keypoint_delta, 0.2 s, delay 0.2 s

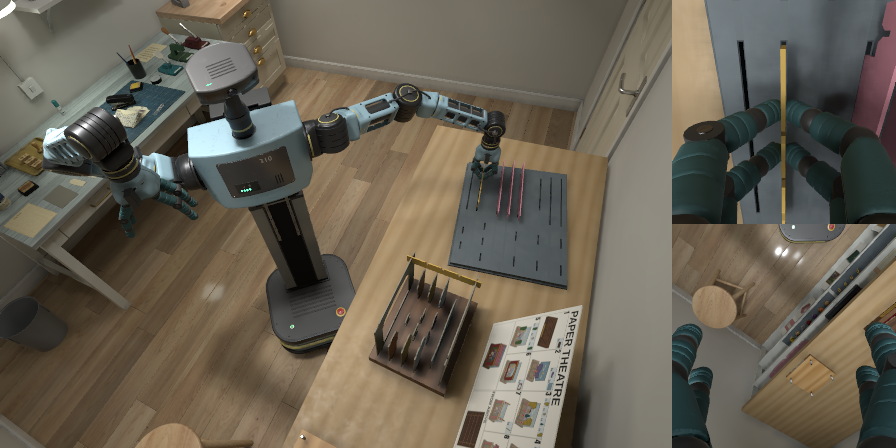R -444 592 506, 0 100 0, 97 0 25, 112, tips 19 -66 131, 19 66 131, -19 66 131, -19 -66 131. L 403 1101 1024, 0 100 0, 95 0 -32, 0, tips 19 6 130, 19 -7 131, -19 -7 130, -19 7 130. Base. Camera 1162, -10 79 60, 99 13 0

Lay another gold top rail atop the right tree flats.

R500500500501500500501500500i500500500m500500500 L497494494503501498494501500t500486493i500521488m500520489r500481489 B500500500
